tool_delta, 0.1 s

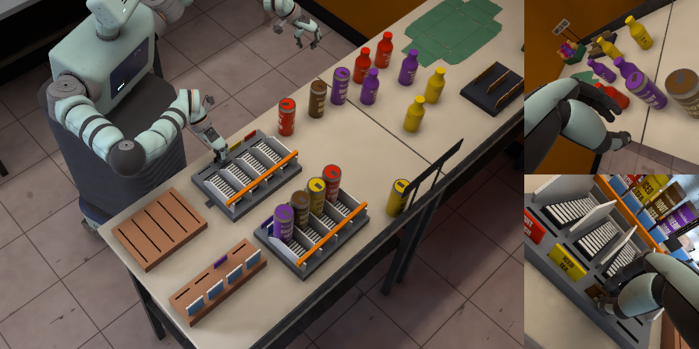R -128 1467 1075, 2 100 0, 70 -1 -71, 0, tips 13 33 104, 19 46 105, 3 46 104. L 138 1298 1377, 0 100 0, -100 0 -6, 23, tips 13 -22 104, 20 -57 105, 5 -57 105. Base. Camera 1511, 0 82 57, 100 0 0

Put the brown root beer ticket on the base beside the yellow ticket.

R500500502500500500503t500499500i500501500m500501500 L500500500500500500499t500501500i500500500m499500500 B500500500
